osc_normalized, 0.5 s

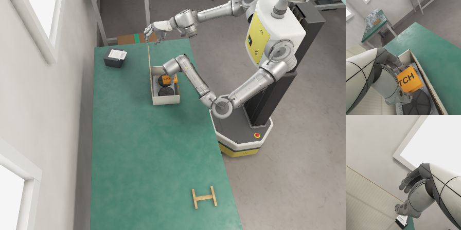R 714 -89 346, 48 -3 -88, 88 -5 48, 37, tips 14 23 134, 25 76 135, 7 77 135, -11 77 131. L 617 13 130, -1 0 -100, 1 100 0, 53, tips 13 -16 134, 25 -85 135, 7 -85 135, -11 -85 131. Base. Camera 785 1025 1296, -10 -53 -84, -99 16 1

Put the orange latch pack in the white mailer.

[0.033, -0.027, 0.031, 0.005, -0.019, -0.006, 0.38, 0.000, 0.018, 0.002, 0.001, 0.012, 0.002, 0.000, -0.013, -0.002, 0.000, 0.000, 0.000, 0.079, -0.158, -0.072, 0.005, 0.000, -0.074, 0.27, 0.000, 0.000, 0.000, 0.000, 0.000, 0.000, 0.000, 0.000, 0.000, 0.000, 0.000, 0.000, 0.000, 0.000, 0.000]
